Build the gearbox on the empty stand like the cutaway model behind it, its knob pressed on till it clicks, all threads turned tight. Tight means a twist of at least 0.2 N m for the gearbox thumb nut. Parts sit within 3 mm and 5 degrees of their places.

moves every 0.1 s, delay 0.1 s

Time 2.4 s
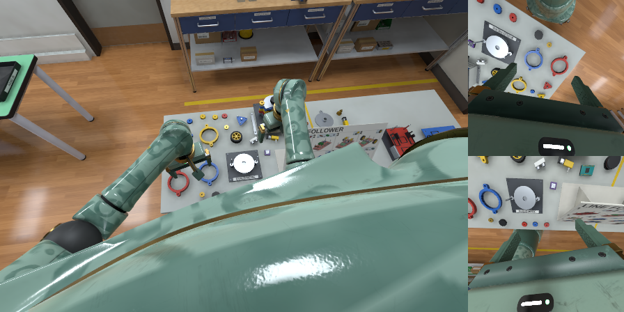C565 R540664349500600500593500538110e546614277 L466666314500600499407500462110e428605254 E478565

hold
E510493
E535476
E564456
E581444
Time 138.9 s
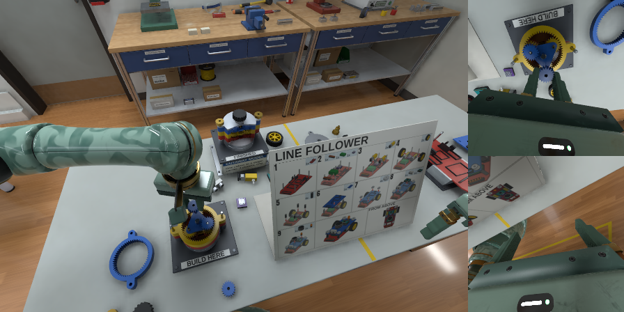C550 R627619294500599489600500500110e626587231 L477618309499600500401499514026e405560301 E500550

hold
L500500500
hold
hold
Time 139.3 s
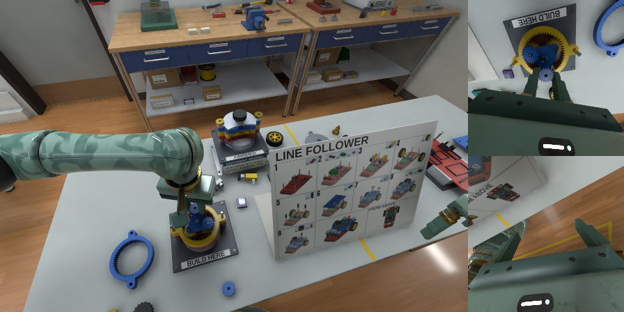C550 R627619294500599489600500500110e626587231 L477620309500600500401500514026e406562301 E500550

hold
L499500500
hold
L499499500
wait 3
L500501500
L500503501
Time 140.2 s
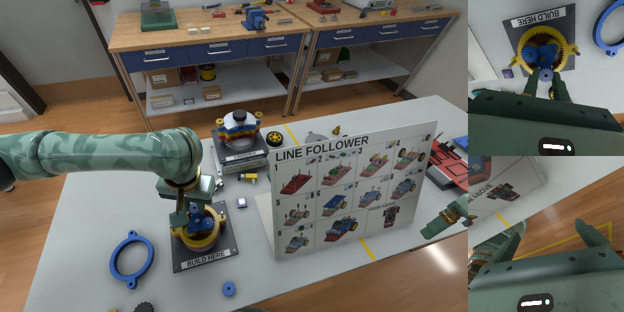C550 R627619294500599489600500500110e626587231 L477620309500600500401500514026e405562301 E500550

L499505501
L499505501
L500505500
L500506500
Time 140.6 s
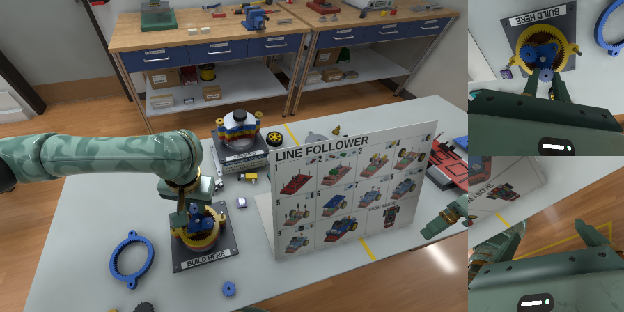C550 R627619294500599489600500500110e626587231 L477622309500600500401500514026e405563300 E500550

L500506500
L500505500
L500505500
L500505499
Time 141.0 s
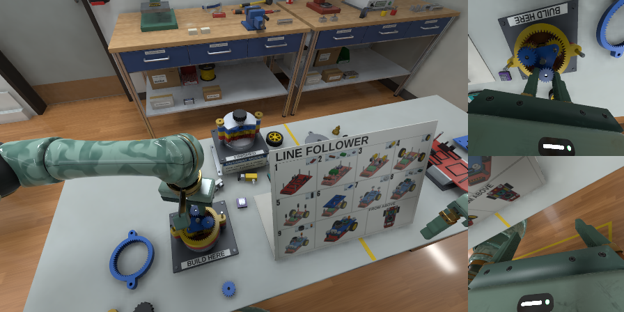C550 R627619294500599489600500500110e626587231 L477625309500600500401500514026e406565300 E500550

L500504499
L500500500
L500499499
hold
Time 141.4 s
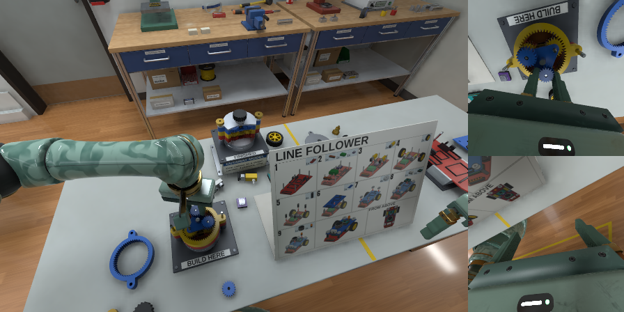C550 R627619294500599489600500500110e626587231 L477625310500600500401500514026e406565300 E500550

hold
hold
hold
L500500500500500500510
hold
